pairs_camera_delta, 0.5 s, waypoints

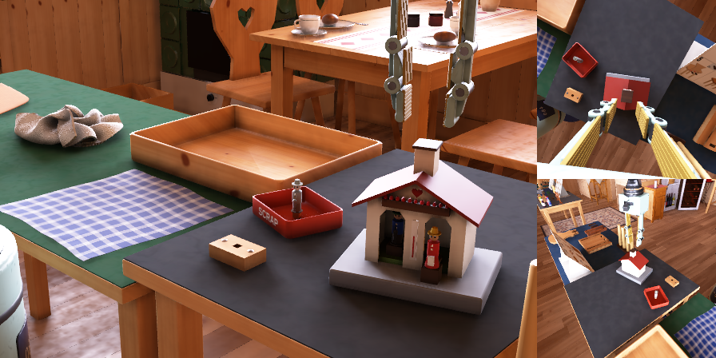R 198 -95 1042, 1 94 35, 91 14 -39, 48. Base. Camera 517, 0 -94 -35

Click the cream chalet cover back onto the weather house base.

position x=-38 y=+8 z=-88 rotation rx=+0.0 ry=+0.4 rz=+0.7 | base forward=+0 left=+0 turn_left=+0.0
